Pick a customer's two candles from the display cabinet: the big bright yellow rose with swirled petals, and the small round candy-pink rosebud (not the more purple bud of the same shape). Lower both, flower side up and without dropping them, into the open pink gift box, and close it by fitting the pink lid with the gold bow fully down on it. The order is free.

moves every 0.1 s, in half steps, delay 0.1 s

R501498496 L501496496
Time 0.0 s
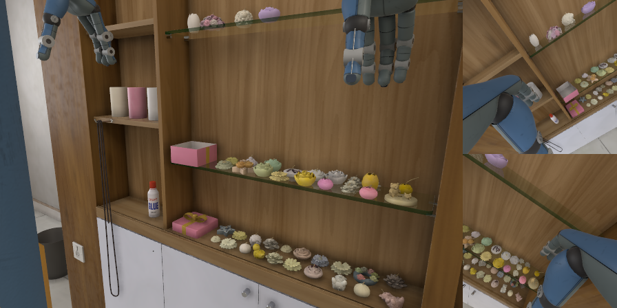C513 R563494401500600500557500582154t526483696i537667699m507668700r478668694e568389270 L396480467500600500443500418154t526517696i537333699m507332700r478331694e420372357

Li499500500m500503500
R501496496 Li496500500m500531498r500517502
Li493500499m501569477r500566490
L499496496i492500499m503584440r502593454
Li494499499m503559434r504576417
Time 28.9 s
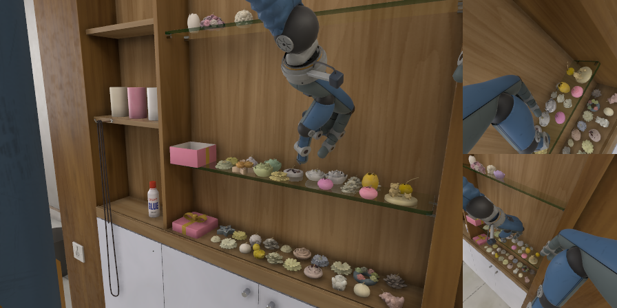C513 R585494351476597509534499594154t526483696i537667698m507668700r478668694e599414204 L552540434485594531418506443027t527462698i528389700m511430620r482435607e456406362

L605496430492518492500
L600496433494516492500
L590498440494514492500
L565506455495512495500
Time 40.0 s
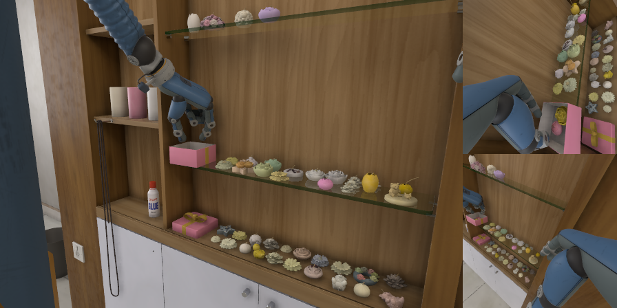C513 R584494351476597509534500594154t526483696i537667698m507668700r478668694e600414204 L467541505491590543403503474022t527459698i528391699m511430619r482435607e399409399

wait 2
L485494480i500499500
L472492464t500496500i500503500m500500498r500500498e468492502
L458490446t500500501i500499500m500500501r500500499e434486501
L452490436t500497500i500502500m500500499r500500499e412490504
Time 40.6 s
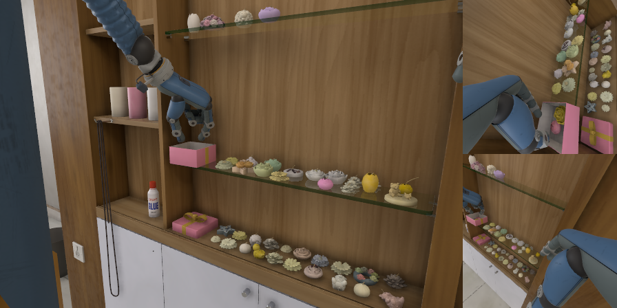C513 R585494351475597509534500594154t526483696i537667698m507668700r478668694e600415203 L464541502491590543403503474020t527457698i528392699m511430618r482435606e390407399

L450492431t499500500m500500502r500500501
L451496432497498497500t500497499m499500500e373526511
L453500434495494495500t500501500i499500500m499499501e383536507
L457504433495492495500t500501500i500501500e409530499
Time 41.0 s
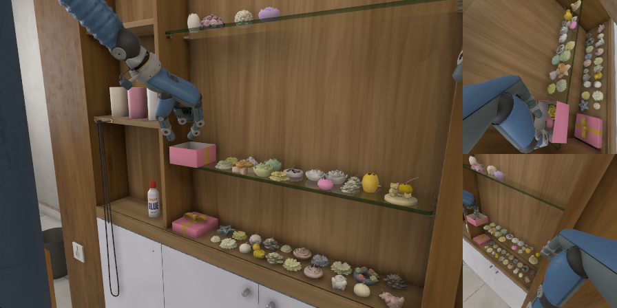C513 R584494350475596509534499594154t526483696i537667698m507668700r478668694e600415203 L457538492491589544404503473018t526456698i528393700m511431619r482435606e362411400

L458504431495490495500e425522493
L452506424492484490500i500501500e420528490
L443510417491474485500e411534485
L447522424488466481500e412556490
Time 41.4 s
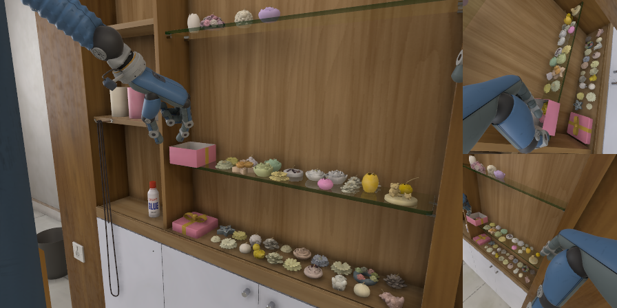C513 R584494351476597509534500594154t526483696i537667698m507668700r478668694e600415204 L449539481492591541406507466020t526457698i528393700m510430619r482435606e342418398

L455536441488462481500
L471554468487460480500
L485568488487460480500
L494576500489462479500
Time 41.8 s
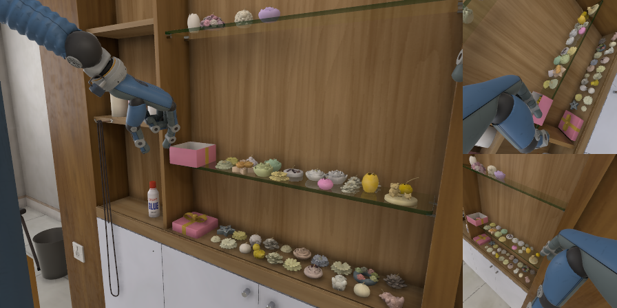C513 R584494350476597509534499594154t526483696i537667698m507668700r478668694e600415204 L443545472494594535417515446020t526457698i528393700m510430619r482435606e331431398

L499578504491462479500
L499582504491462479500
L499586504491462479500i501500500e530580528
L502600509493464480500e538584530
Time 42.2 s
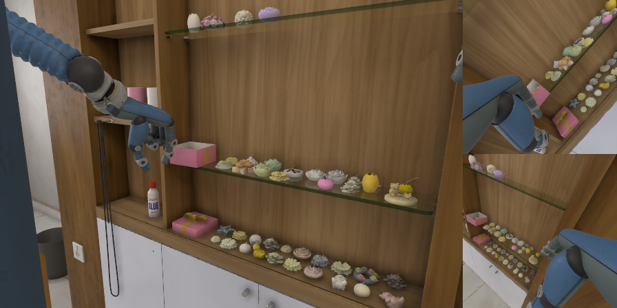C513 R584494351476597509534500594154t526483696i537667698m507668700r478668694e600414204 L443559473498596527434519427020t526457698i528393700m510430619r482435606e332444401

L505616514494470482500m499500500e548588531
L510630517497478487500e562588532
L513636520498488491500e570586532
Re502504515 L514630518e572584527
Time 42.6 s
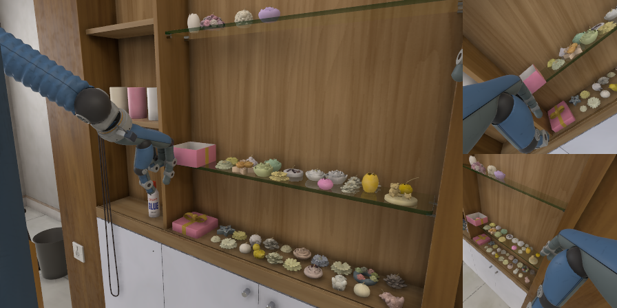C513 R584494351476597509534500594154t526483696i537667698m507668700r478668694e600415204 L444579475502597523449521416020t526457698i529393700m510430619r482435606e340457406

L514620516e569580522
L512596511e556570514
L508572508
L505540503
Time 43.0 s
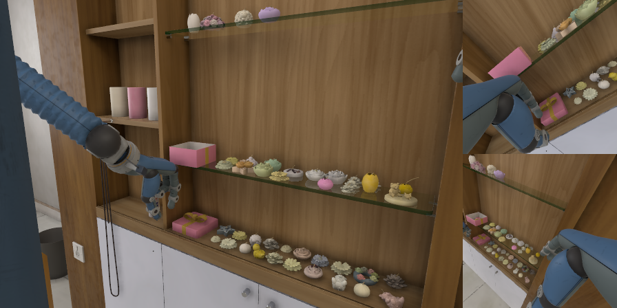C513 R584494351476597509534500594154t526483696i537667698m507668700r478668694e600414204 L446598479503597522451521416020t526457698i529393700m509430619r482435606e348468408

L502518500502500499500
hold
Lm499500500
hold
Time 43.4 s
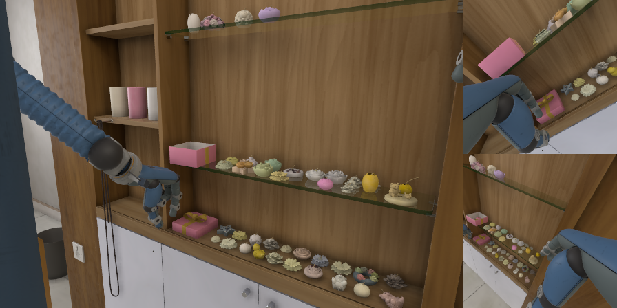C513 R584494351476597509534500594154t526483696i537667698m507668700r478668694e600414204 L447602479504597523451522416020t526457698i529393700m509430619r482435606e349470409

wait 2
L500496498i501500500
L502496499m499500500
hold
Li501500500
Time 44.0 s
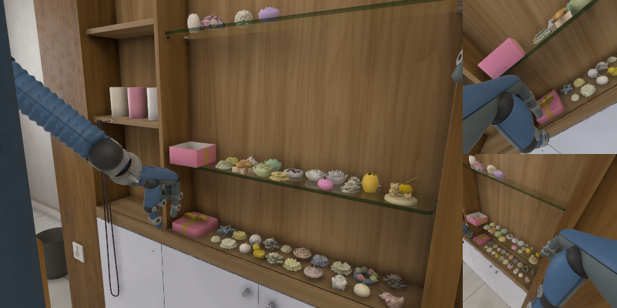C513 R584494351476597509534500594154t526483696i537667698m507668700r478668694e600414204 L447602479504597523451522416020t526457698i531393700m508430619r482435606e350470409

hold
hold
L509500513i499500500m499500500
L520504528
L532508545
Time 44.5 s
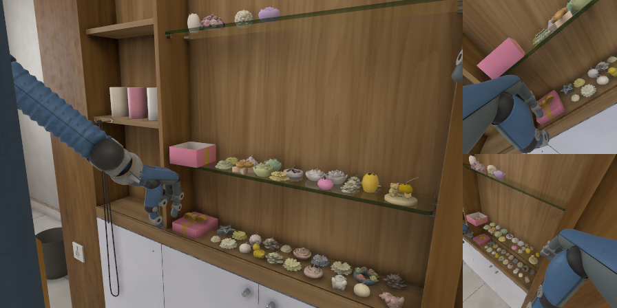C513 R584494351476597509534500594154t526483696i537667698m507668700r478668694e600414204 L448603481504597523451522416020t526457698i531393700m507430619r482435606e352470409

L540510554i500499500
L545510559m499500500e576522511
L547508560i501500500
L543506559m499500500
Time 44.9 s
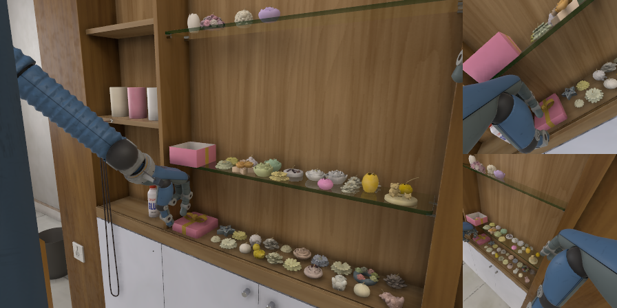C513 R584494351476597509534500594154t526483696i537667698m507668700r478668694e600414204 L455606491503597522451521416020t526457698i532393700m507430619r482435606e362472411

L540502554m499500500
L535502548
L532502543m499500500
L527504538i501500500m499500500
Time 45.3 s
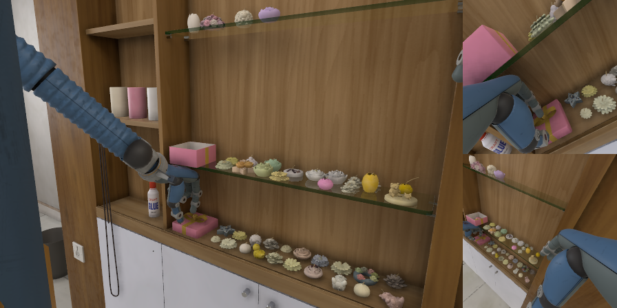C513 R584494351476597509534500594154t526483696i537667698m507668700r478668694e600414204 L462607500503597522451521416020t526457698i533394700m506430620r482435606e373474412

L525506533m498500500
L518508527
L515508520
L512508518i500499500m499500500
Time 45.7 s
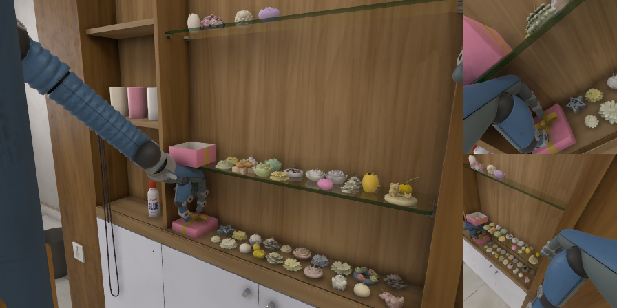C513 R584494351476597509534500594154t526483696i537667698m507668700r478668694e600414204 L465609505503597522451521416020t526457698i535394700m505430619r482435606e379476412

L509508513m498500500
L504506507i500499500
L501500502i500499500
L500496500
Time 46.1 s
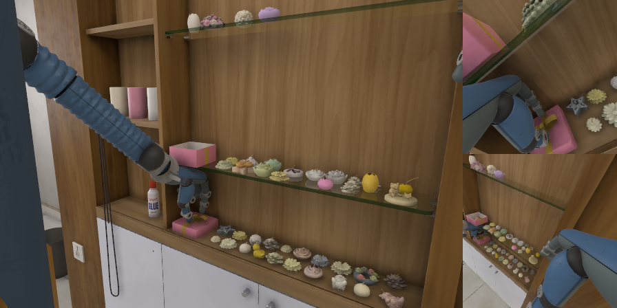C513 R584494351476597509534500594154t526483696i537667698m507668700r478668694e600415203 L467611507504597523451522416020t526457698i536393700m504430619r482435606e383479412

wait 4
L497498497
L495498497
hold
hold
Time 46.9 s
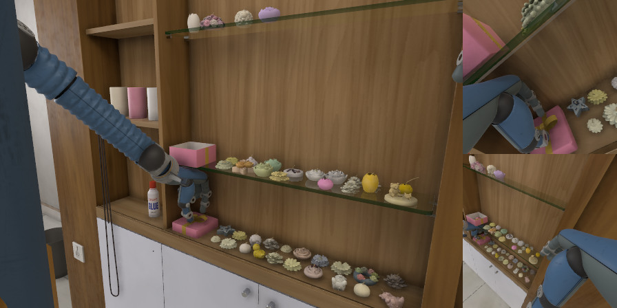C513 R584494351476597509534500594154t526483696i537667698m507668700r478668694e600415203 L467610508504597523451522416020t526457698i536393700m503430619r482435606e383479411

hold
hold
Lt500496500i499502500
L499498496
L499500496t500496500i500502500e514516495
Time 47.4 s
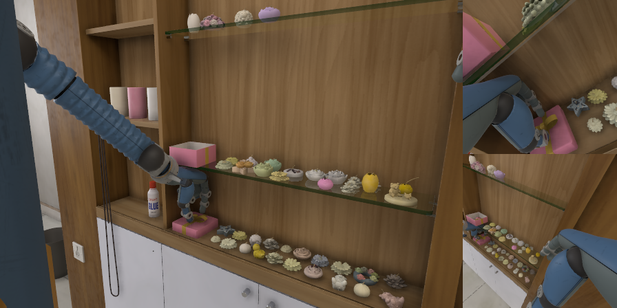C513 R584494351476597509534500594154t526483696i537667698m507668700r478668694e600415204 L467611508504597523451522416017t526454698i536394700m503430619r482435606e383479411

Lt500496500i500503500
L497502495
Lt500496500i499503500
Lt500497500i499503499
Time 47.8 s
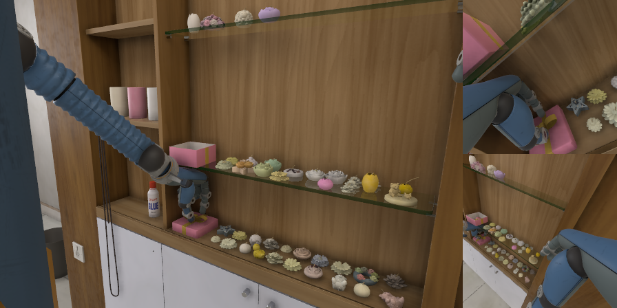C513 R584494351476597509534500594154t526483696i537667698m507668700r478668694e600415203 L467611507504597523451522416012t527450698i537395700m503430619r482435606e382481411

Lt500497500i499504499
Lt500497500
Lt499497500i499502500
Lt499497500
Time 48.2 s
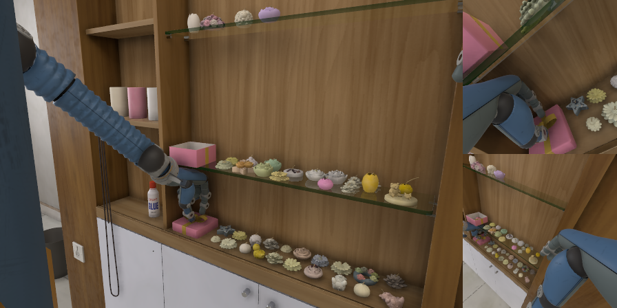C513 R584494351476597509534500594154t526483696i537667698m507668700r478668694e600415203 L467611507504597523451522416007t527446698i537396700m503430619r482435606e382481411

Lt500497500
Lt500496500i499498500
hold
Lt500497500
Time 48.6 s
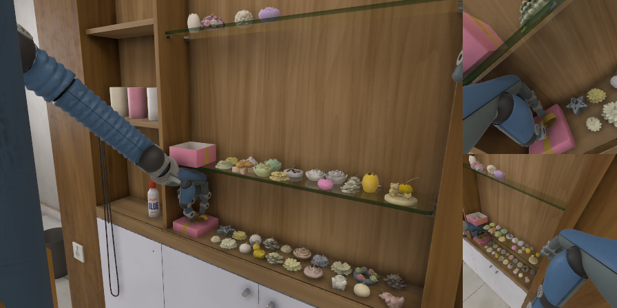C513 R584494351476597509534500594154t526483696i537667698m507668700r478668694e600415203 L467611507504597523451522416004t526442698i537394700m503430619r482435606e382481411

Lt500497500i499499500
Lt500497500i499499500
Lt500496500i499499500
Li499499500
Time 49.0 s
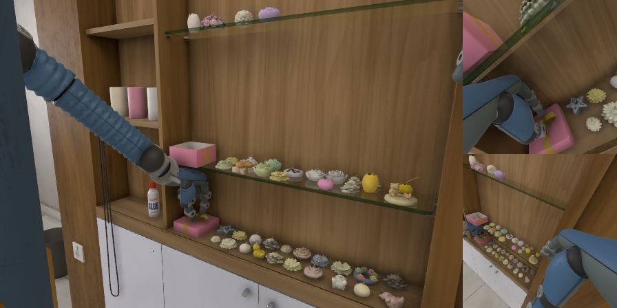C513 R584494351476597509534500594154t526483696i537667698m507668700r478668694e600415203 L467611507504597523451522416001t527439698i537393700m503430619r482435606e382481411

Lt500496500
Lt500501500
Lt500498499i499503499m500500499r500500498
Lt500498500m499500501r500500501
Li499503500r500500501
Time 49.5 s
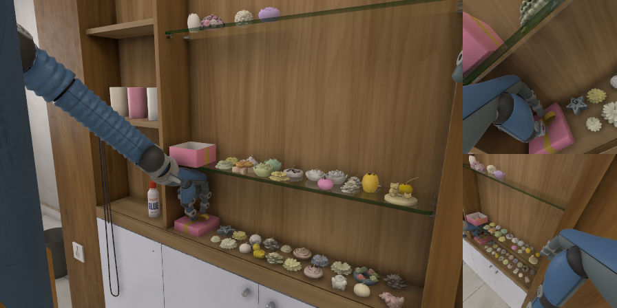C513 R584494351476597509534500594154t526483696i537667698m507668700r478668694e600415203 L467611507504597523451522416000t527437698i537393700m503430619r482435606e382481411

Li499501500r500500501
Li498501500m501500501
Li496503500m503499501
Li496502500m504499500
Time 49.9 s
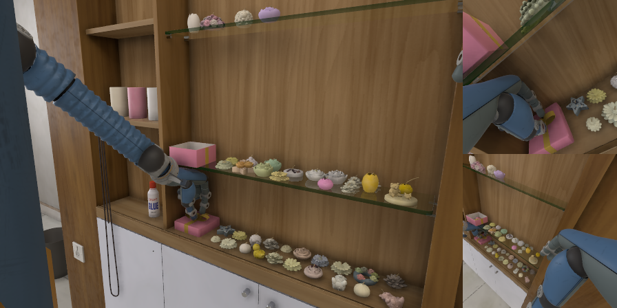C513 R584494351476597509534500594154t526483696i537667698m507668700r478668694e600415203 L467611507504597523451522416000t527435698i535394700m504431619r482435607e382481411

Li496503500
Li497500499m502499501
Lt500497499i498503499m502500499r500500498
L499500498t501494498i499506498m502500495r500500495
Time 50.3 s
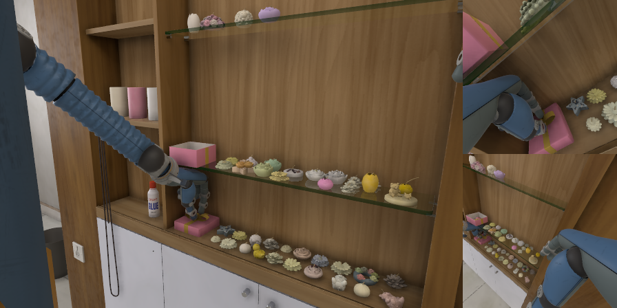C513 R584494351476597509534500594154t526483696i537667698m507668700r478668694e600415203 L467611507504597523451522416000t527434698i532395700m508430619r482435606e382481411

L499502498t500492497i499508498
Lm501500495r500500495
Lm501500495r500500495
Lt501494498m501500495r500499495
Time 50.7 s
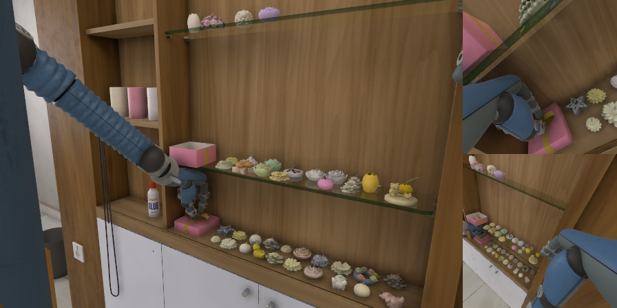C513 R584494351476597509534500594154t526483696i537667698m507668700r478668694e600415203 L467612507504597524451522416000t526433697i530396699m510430613r482435600e382481411

Lm501500495r500499496
Li500507499m501500495r500499496
Lm501500495r500499496
Lt501494498m500500495r500499496
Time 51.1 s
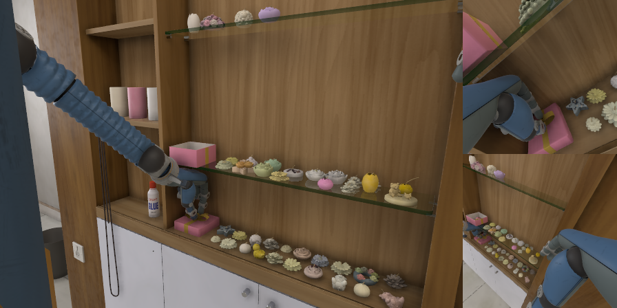C513 R584494351476597509534500594154t526483696i537667698m507668700r478668694e600415204 L467611507504597524451522416000t525433697i529396700m511430605r482434594e382481411

hold
Lt500495499i500505499m500499499r500499499
Lt500499500i500501500m500500501r500500501
L497498497t500501500i500499500m500500502
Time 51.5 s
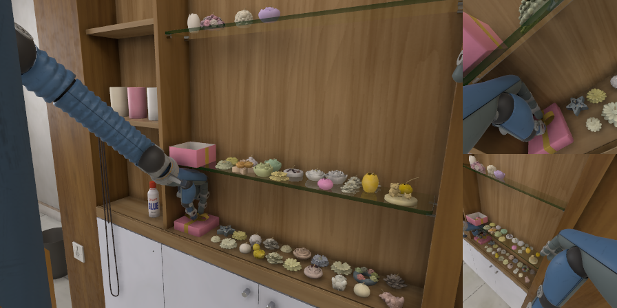C513 R584494351476597509534500594154t526483696i537667698m507668700r478668694e600415204 L467611507504597524451522416000t525434698i529396700m511429603r482433592e382481411

Li500499500
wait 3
L497498495t501500500
L497502495
hold
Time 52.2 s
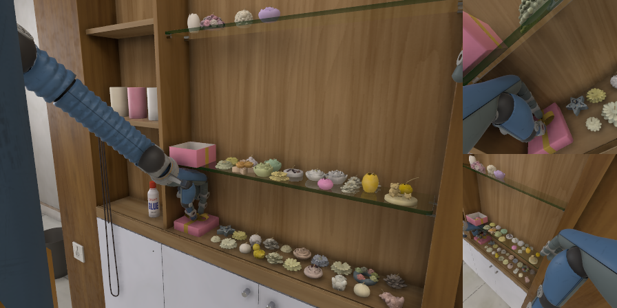C513 R584494351476597509534500594154t526483696i537667698m507668700r478668694e600415203 L467612507504597523451522416000t525435698i529395700m511430604r482433593e382481411

hold
hold
Lt501502500i499501500m499500515r500502514
Lt501499499i499504499m500500514r500502512
Lt501495498i500507498m500500505r500500504
